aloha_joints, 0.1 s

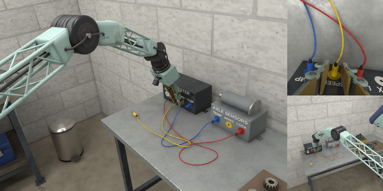R joints -19 71 50 -11 39 26, 1150 341 69, 36 0 -93, 0 100 0, 30. Torso joints 240. Base. Camera 347 -608 786, 46 75 -47, 81 -57 -11
[-0.330, 1.235, 0.881, -0.189, 0.679, 0.455, 0.17, 0.240, 0.000, 0.000, 0.000]

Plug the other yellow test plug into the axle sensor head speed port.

[-0.332, 1.185, 0.952, -0.171, 0.653, 0.404, 0.17, 0.241, 0.000, 0.000, 0.000]
